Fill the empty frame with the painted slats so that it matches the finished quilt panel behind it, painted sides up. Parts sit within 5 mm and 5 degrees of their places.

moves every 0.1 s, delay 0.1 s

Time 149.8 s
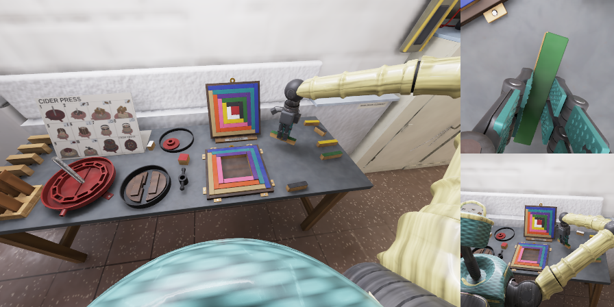C547 R566635405503600500562498578021e642529327

R463499471499518500500e484487508
R460499474499518500500e479487512
R459500475499518500500e478487513
R459500476499518500500e477487513
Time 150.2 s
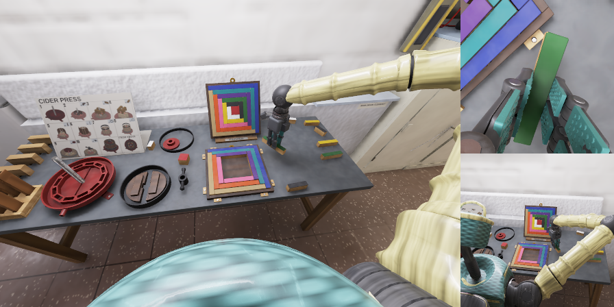C547 R550635392503600498581499559021e634523331

R459500476499518500500e474487514
R459500476499518501500e473487513
R459500476499518501500e472487513
R460502476499517500500e470488513
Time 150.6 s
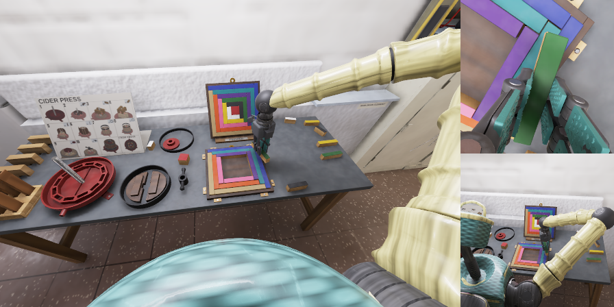C547 R532635382502600496594499534021e622517337

R463505478499516500500e471490513
R473510484499512501500
R485512492500507501500
R495509496
